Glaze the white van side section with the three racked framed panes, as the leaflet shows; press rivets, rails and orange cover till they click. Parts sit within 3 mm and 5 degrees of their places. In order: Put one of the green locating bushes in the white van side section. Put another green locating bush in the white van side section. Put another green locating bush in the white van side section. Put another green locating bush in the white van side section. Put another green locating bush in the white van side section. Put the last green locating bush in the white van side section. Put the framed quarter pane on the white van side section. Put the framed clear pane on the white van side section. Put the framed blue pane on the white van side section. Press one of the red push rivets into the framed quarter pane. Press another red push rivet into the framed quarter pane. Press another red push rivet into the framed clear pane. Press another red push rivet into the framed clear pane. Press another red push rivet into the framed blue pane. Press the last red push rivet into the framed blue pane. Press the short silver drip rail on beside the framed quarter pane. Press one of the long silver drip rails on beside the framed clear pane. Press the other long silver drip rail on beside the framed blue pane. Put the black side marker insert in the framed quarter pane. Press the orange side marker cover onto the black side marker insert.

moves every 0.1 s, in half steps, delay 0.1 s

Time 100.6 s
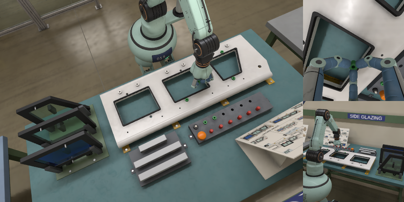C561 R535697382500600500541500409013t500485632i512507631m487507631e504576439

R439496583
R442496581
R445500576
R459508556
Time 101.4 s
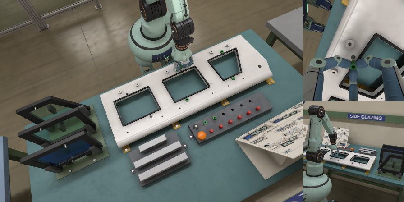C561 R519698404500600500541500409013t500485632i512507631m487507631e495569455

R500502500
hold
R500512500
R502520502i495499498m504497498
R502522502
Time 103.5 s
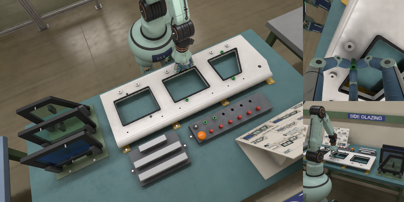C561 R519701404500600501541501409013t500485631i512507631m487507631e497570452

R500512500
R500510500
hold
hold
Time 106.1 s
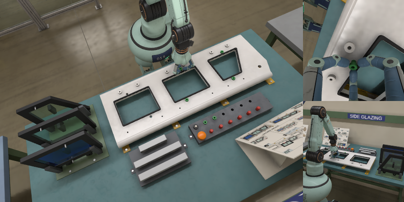C561 R519703404500600501541501409019t500483633i516509632m485509633e498570451

Rt500505500i496498500m504498500
Rt500500499i499500500m501500500
Rt500501498i497498497m503498497
Rt500503497i495497496m506496495
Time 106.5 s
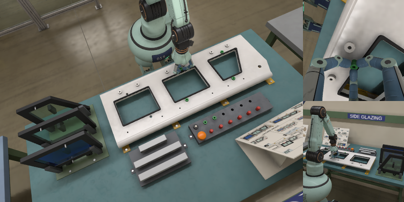C561 R519703404500600501541501409015t500485632i513508633m487508633e498570451

hold
Rm505497497
Rt500503499
Rm504498498
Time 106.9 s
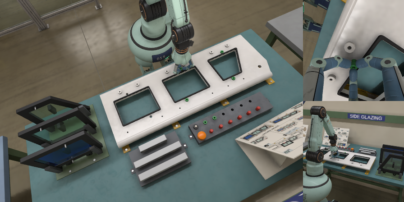C561 R519703404500600501541501409012t500486632i512507631m488507631e498570451

hold
hold
R500494500
R500488500
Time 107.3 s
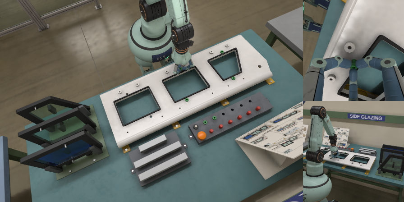C561 R519703404500600501541501409012t500486632i512507631m488507632e497570451

R500484500
R502486500
R502492500
hold
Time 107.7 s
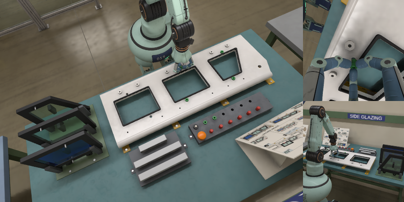C561 R519700404500600501541501409012t500486632i512507631m488507632e496570453

hold
R508486510
R521474522
R542480534
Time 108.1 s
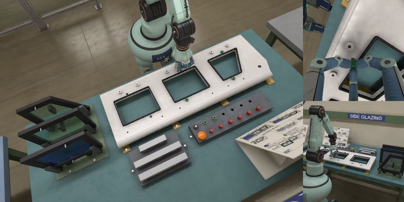C561 R521697406500600500541500409012t500486632i512507631m488507632e495569457

R564492539
R576498538
R579500533
R578502509500500500500
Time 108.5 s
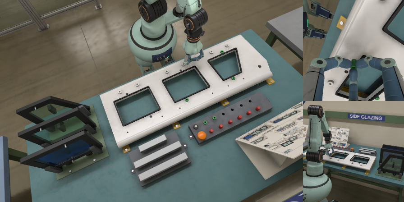C561 R536696414499600500541500409012t500486632i512507631m488507632e497569457

R578502481498500500500
R565502451497500503500
R548500432497500503500i498498499
R540500421496500501500t500502499m503498498
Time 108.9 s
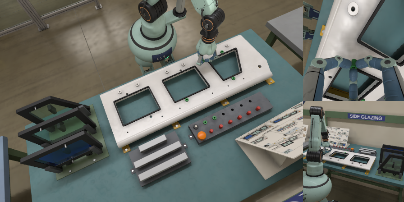C561 R550696405497600498541500409012t500486632i512507631m488507632e506573449

R535500420494500501500t500501499i499498499m502499498
R535502420495500503500m503499498
R535502420495500503500t500502499i498498499m503498498
R535502420493500506500t500503498i497498498
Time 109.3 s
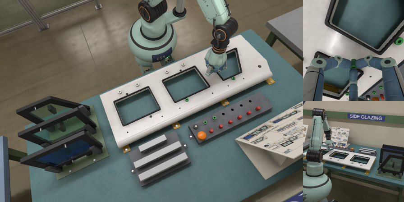C561 R557697388494600495541498409012t500486632i513506632m488507632e514579439

R534500425491500506500i496498498m504498498
R533500427491500506500
R531500427489500507500
R531502427487500507500
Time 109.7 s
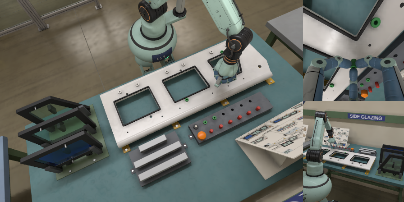C561 R564697371489599489541495409012t500486631i512507632m488507632e521586430

R533502429488498509500
R533502429488498511500
R531504429486500509500
R528508432486500509500
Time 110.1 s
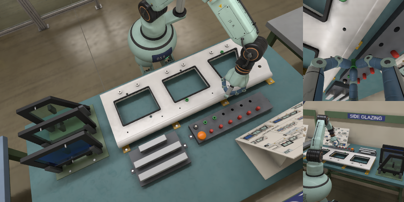C561 R571697355482597481542490410012t500486631i512507632m488507632e529596423

R525512439488500509500
R521526454491500506500
R511538475495500503500
R504540491
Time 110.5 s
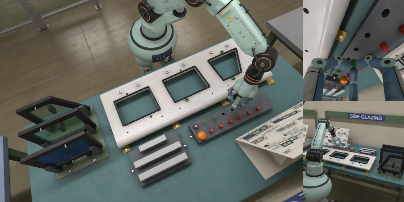C561 R575702345477594476542487410012t500486631i512507632m488507632e535606418

R502534498t500501500i498499499m502498498
R500520500
R500508500
hold
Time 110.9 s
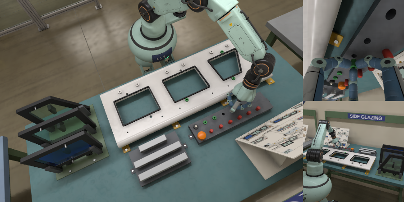C561 R575707345477594475543486411012t500486632i512507632m488507632e536608417

hold
hold
R500504500
R500508500
R500512500
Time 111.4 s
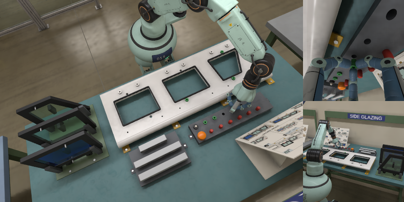C561 R575708345477594475543486411012t500486632i512507632m488506632e536608416

R500510500t500502499
R500510500i498498499
R500508500
R500508502m503498497
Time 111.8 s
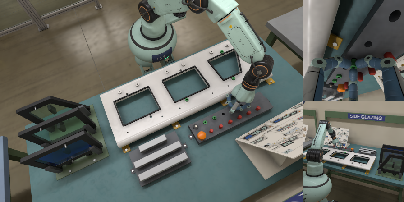C561 R575710345477594475543486411012t500486632i513506632m488506632e537609416

Ri497498498
R500502500
hold
hold
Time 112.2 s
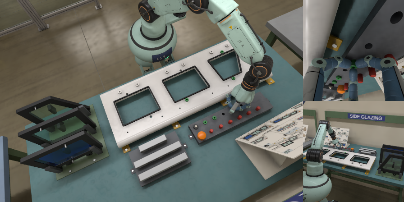C561 R575711345477594475543486411012t500486632i513506632m488507632e537610416

Rm503498498
Rt500501499i499499499m501499499
Rt500499500i501500500m499500500
Rt500497500i503502500m497502500
Rt500496500i504502500m496502500
